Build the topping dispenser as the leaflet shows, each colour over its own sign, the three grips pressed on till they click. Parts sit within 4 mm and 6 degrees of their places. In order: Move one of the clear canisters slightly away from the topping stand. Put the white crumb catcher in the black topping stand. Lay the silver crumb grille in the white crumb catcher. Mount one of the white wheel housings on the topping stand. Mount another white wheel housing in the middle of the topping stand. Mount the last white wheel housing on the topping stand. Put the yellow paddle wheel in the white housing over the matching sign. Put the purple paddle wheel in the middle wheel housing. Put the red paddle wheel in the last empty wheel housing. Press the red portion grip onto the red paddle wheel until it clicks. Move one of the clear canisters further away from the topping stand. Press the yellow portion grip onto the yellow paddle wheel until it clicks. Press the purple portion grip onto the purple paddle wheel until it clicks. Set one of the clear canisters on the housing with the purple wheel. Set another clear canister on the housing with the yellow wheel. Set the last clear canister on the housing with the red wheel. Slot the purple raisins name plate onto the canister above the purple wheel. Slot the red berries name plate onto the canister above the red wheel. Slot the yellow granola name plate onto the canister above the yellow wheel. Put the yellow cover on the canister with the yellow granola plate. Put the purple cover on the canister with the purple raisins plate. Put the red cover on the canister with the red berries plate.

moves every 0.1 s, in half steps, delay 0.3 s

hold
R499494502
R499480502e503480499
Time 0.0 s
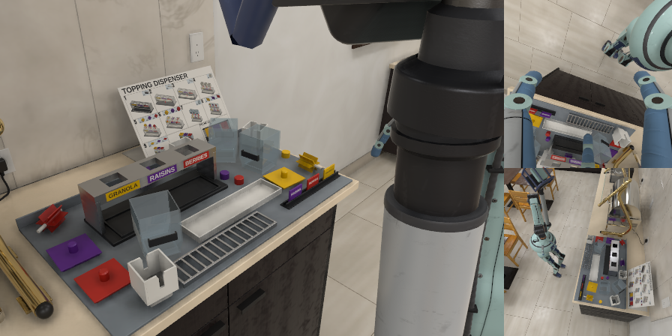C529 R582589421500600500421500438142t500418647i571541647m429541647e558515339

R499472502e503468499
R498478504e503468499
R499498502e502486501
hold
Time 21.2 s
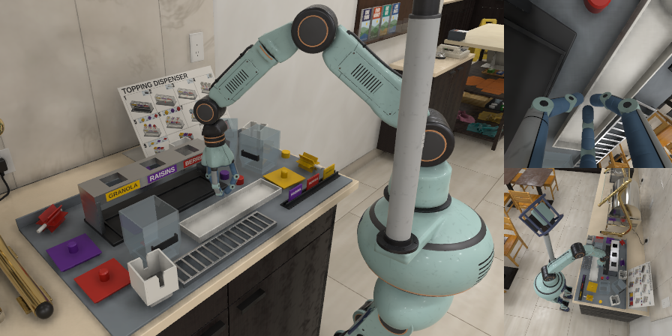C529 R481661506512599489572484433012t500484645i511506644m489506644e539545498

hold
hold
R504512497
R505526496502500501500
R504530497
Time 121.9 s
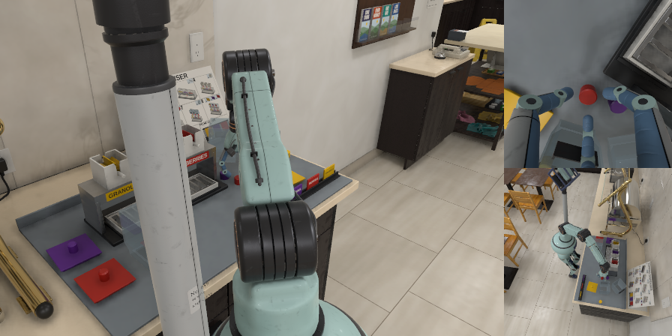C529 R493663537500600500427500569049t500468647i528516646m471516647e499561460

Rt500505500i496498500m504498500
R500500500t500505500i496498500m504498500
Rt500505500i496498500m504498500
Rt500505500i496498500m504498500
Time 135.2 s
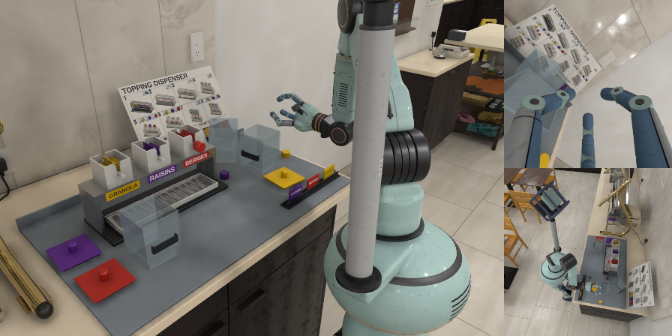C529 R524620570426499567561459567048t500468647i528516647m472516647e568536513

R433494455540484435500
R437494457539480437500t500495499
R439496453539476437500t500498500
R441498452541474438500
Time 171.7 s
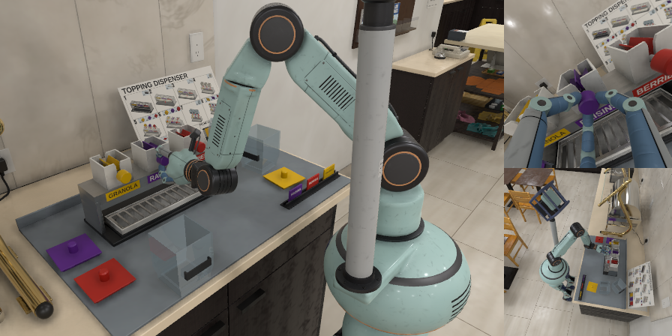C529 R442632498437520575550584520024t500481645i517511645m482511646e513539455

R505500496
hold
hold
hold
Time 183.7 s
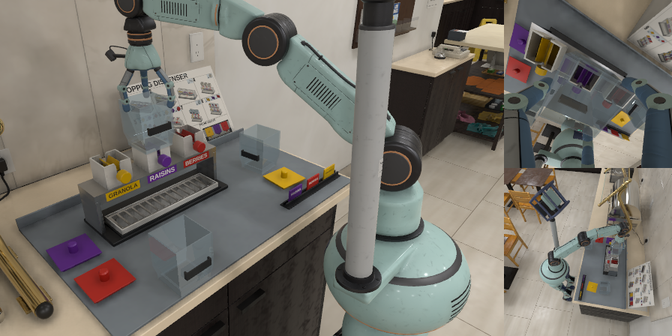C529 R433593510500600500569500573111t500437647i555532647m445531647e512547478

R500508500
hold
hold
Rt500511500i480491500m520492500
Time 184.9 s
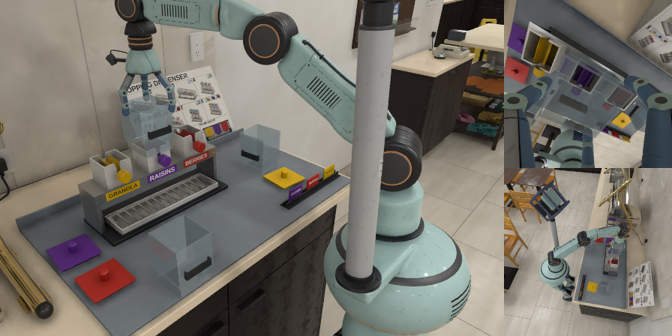C529 R433596510500600500569500572119t500433647i559534647m442533647e512546478

hold
R500498500
R500496500
R500492500
R500478500
R500466500
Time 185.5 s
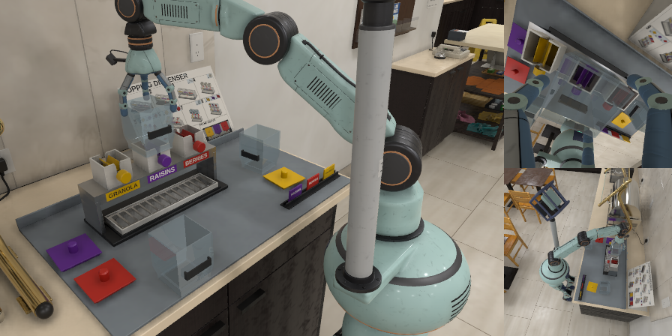C529 R433595510500600500569500572126t500429647i562535647m438536647e512546478

R508464497
R517468493
R526468489
R529470488
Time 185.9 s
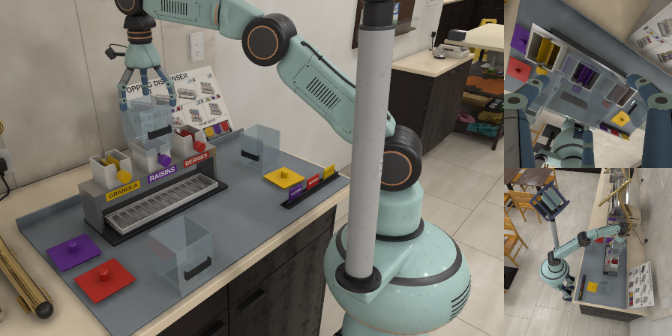C529 R433591510500600500569500573126t500429647i562535647m438536647e511547478

R520482492
hold
R500500500
hold
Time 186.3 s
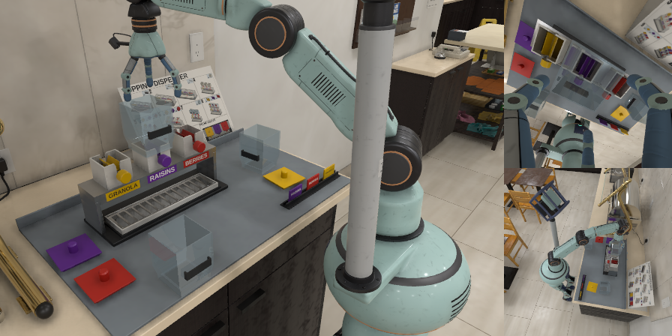C529 R438583507500600500569500573126t500429647i562535647m438536647e517540476

hold
B500503500
B500509500
B500515500
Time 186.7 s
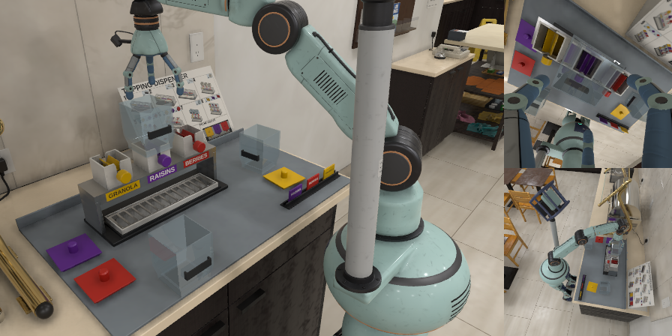C529 R439583507500600500569500573126t500429647i562535647m438536647e517540476

B500522500
B500527500
B500531500
B499533500
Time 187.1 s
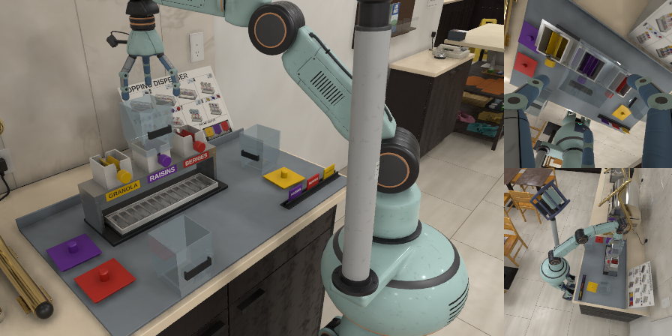C529 R436583504500600500569500573126t500429647i562535647m438536647e515540474

B499534500
B500534500
B500532500
B500529500
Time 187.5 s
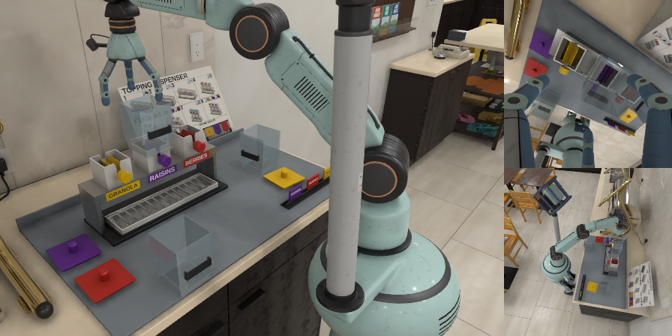C529 R426583494500600500569500573126t500429647i562535647m438536647e506540465

B500525500
B500520500
B500514500
B500507500
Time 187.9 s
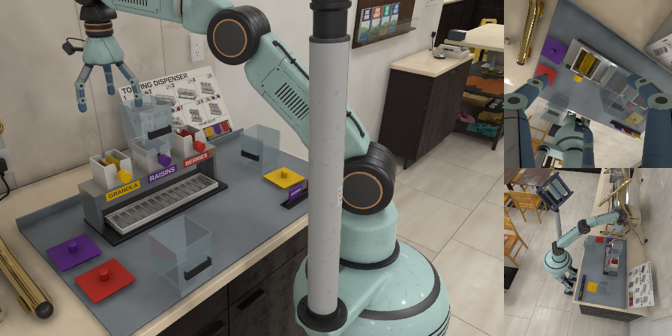C529 R416583484500600500569500573126t500429647i562535647m438536647e496540454

hold
hold
hold
hold
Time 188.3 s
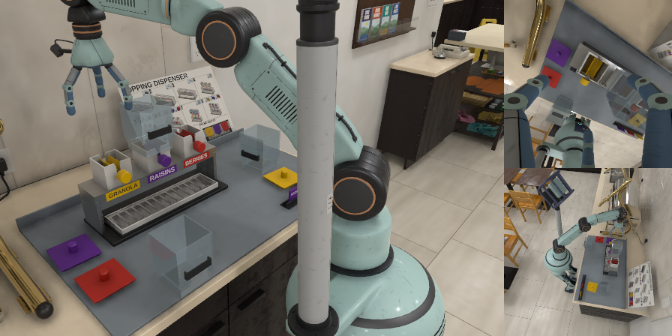C529 R413583480500600500569500573126t500429647i562535647m438536647e491540450

hold
R514494487t500492500i506504500m494504500
R530490472
R549502453t500494499
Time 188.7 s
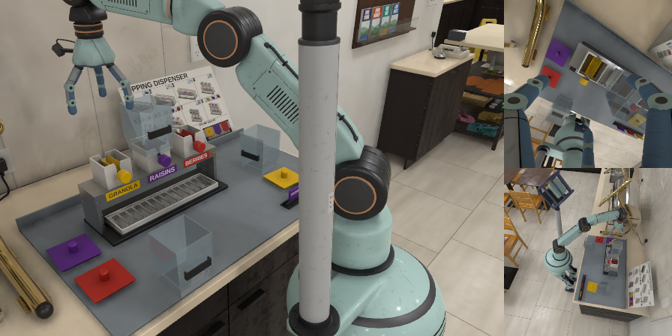C529 R413583481500600500569500573126t500429647i562535647m438536647e492540450

R563526438
R576546426
R580558422
R580564422
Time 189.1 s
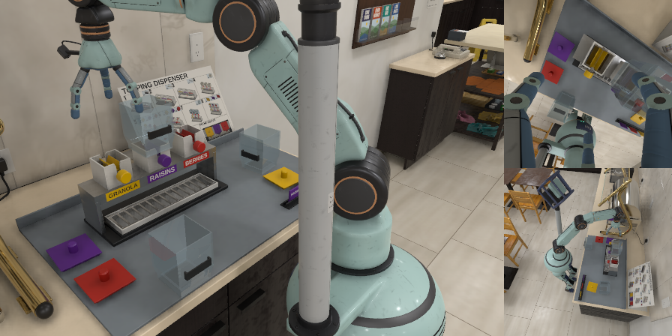C529 R421584473500600500569500572141t500422647i568539647m432540647e499532446

R579568424
R577572425
R576576426498498499500
R573578427
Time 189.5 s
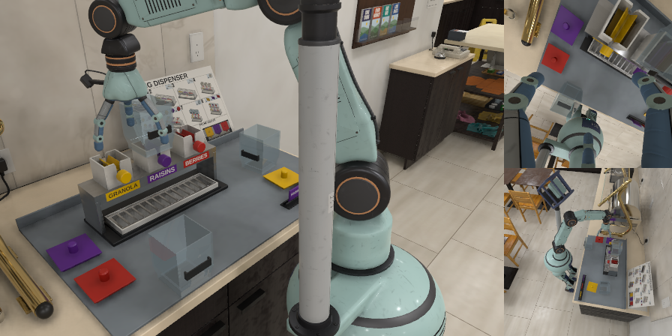C529 R437597457500600500569500572141t500422647i568539647m432540647e518519437

R571580431
R567582435500500500500
R558580444
R543570459
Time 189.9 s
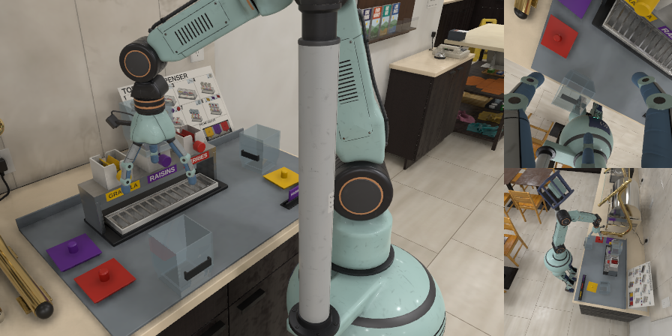C529 R453614440500600500568500573141t500422646i568539647m432540647e530514432

R526556475
R510532489
hold
R500500500
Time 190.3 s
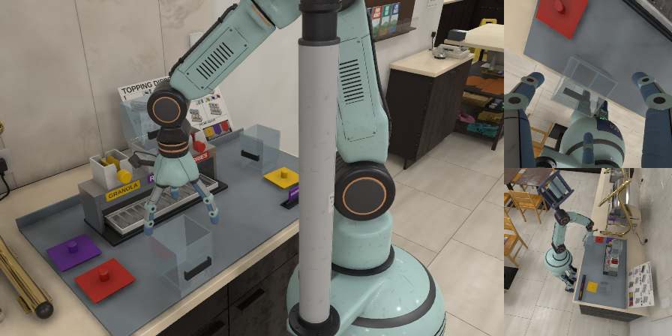C529 R465631429500600501568500573141t500422646i568539647m432540647e531513429

hold
hold
R501518503t500506500i496498500m503497500
R501536503498500499500
R501542503t500505500m503498500
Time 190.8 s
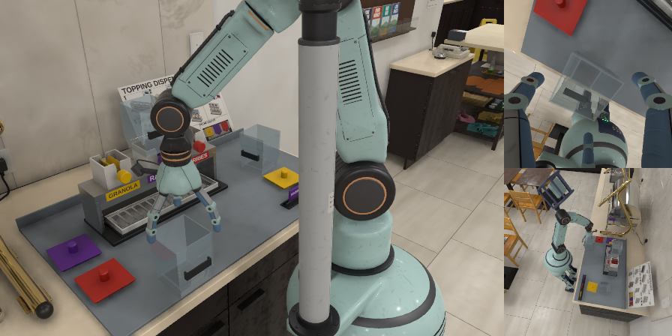C529 R465633429500600500568500573141t500422646i568539647m432540647e531513429

R500536500t500503500i497498500m503498500
R501522498i497498500m503498500
Ri497498500m503498500
Rt500502500i497498500m503499500
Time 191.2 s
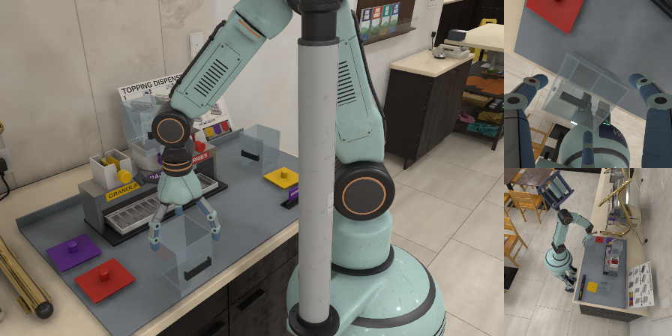C529 R465640429500600499568500573131t500428647i564537647m436537647e526515430

Rt500503500i497498500m503499500
Rt500503500i497498500m503499500
Rt500503500i497498500m503498500
Rt500503500i497498500
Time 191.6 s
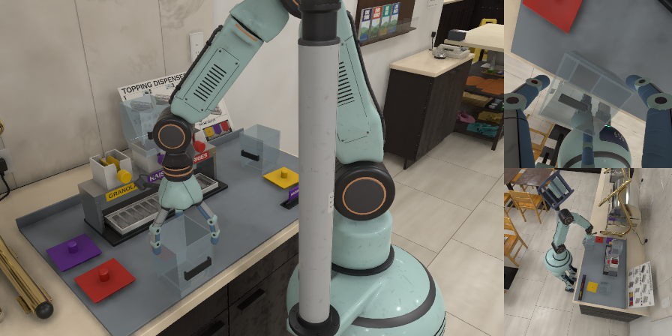C529 R465641429500600499568500573123t500430647i560535647m440535647e524516430

Ri501501500m503498500
Rt500497500m503498500
Rt500497500
Rm503498500
Rt500505500i495497500m504498500
Rt500513501i486492502m513492501
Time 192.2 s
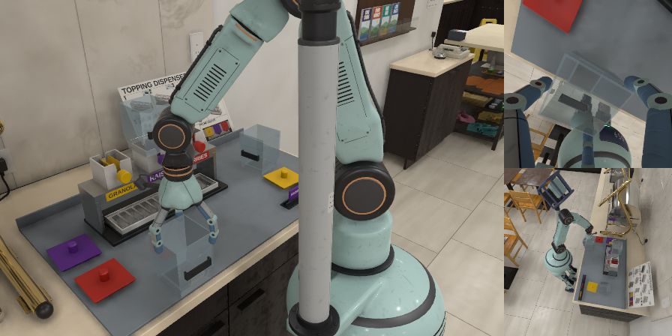C529 R465641429500600499568500573117t500433647i559534647m444532647e524516430

Rt500520501i477487501m522488500
R499496502t500518500i476487500m523487499
R495472504m523488499
R490444511i477487500
R476424526
